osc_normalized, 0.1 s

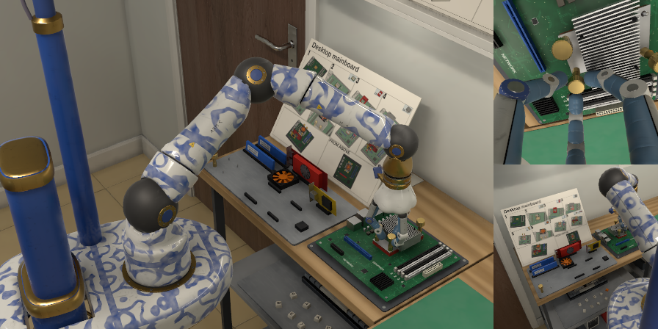R 574 -96 71, 0 0 -100, 83 -55 0, 23, tips 0 -19 147, 17 9 147, -17 10 147. Base. Camera -156 -1246 1212, 27 77 -57, 94 -35 -4

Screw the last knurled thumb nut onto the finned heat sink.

[0.000, 0.006, 0.056, -0.013, -0.015, 0.000, 0.60, 0.000, 0.000, 0.000, 0.000, 0.000, 0.000, 0.000, 0.000, 0.000, 0.000, 0.000, 0.000]
